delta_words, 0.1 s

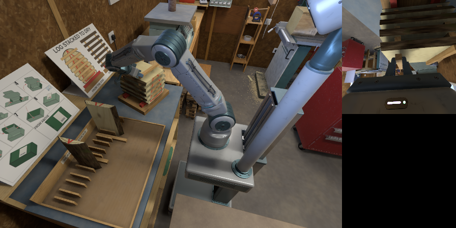R -175 567 843, 40 70 59, -83 0 56, 17. Base. Camera 844, 1 73 68, 100 -2 0

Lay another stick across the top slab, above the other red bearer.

R right 1 down 1 away 2 tipaway 0 close 17 B500500500
